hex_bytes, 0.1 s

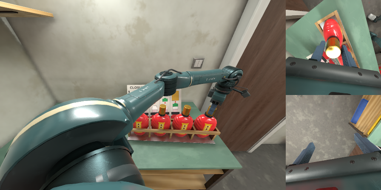R 455 247 -142, 0 100 0, -56 0 83, 110. L 385 356 404, 0 100 0, -68 0 -73, 45. Base. Head 56 32. Camera 591, 0 54 84, 100 0 0

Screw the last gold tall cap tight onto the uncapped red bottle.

8008008008008008000008008008007FF7FF59297E800800800800800
